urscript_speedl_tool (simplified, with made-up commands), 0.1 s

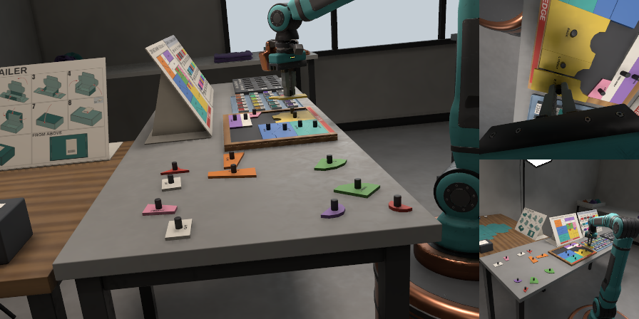R 133 249 1477, -1 100 -1, -85 -1 -52, 11. Camera 331, -3 30 96, 100 9 0

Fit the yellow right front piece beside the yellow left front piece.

speedl(in_tool([0.002, -0.003, 0.043, 0.00, 0.00, 0.00]), a=5)
rq_move(255)
